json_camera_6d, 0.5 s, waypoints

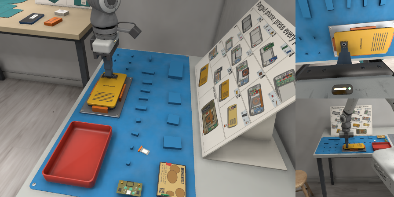R -125 -86 660, -6 77 63, -13 62 -77, 0. Camera 407, 5 -77 -64
{"arm": {"position": [-0.125, -0.086, 0.660], "rotation": [0.990, 0.123, -0.063, -0.126, 0.622, -0.773], "gripper": 0.000}}

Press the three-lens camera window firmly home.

{"arm": {"position": [-0.124, -0.086, 0.662], "rotation": [0.990, 0.123, -0.063, -0.126, 0.622, -0.773], "gripper": 0.000}}
